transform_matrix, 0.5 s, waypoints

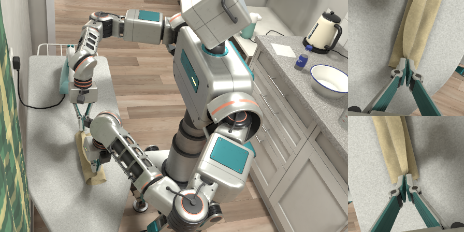R 519 19 941, -1 21 -98, 100 4 0, 2. L 493 224 941, 5 -20 -98, -98 -20 0, 2. Camera 627 1007 1952, -32 -67 -67, -95 26 19
right matrix: -0.039 0.999 -0.008 0.519 0.977 0.039 0.208 0.019 0.209 0.001 -0.978 0.941; gripper: 0.002
left matrix: 0.199 -0.979 0.046 0.493 -0.957 -0.205 -0.204 0.224 0.209 -0.004 -0.978 0.941; gripper: 0.002

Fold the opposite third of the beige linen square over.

right matrix: -0.117 0.993 -0.027 0.506 0.971 0.120 0.206 0.017 0.208 -0.002 -0.978 0.914; gripper: 0.040
left matrix: 0.124 -0.992 0.024 0.478 -0.970 -0.126 -0.208 0.222 0.210 0.002 -0.978 0.915; gripper: 0.040
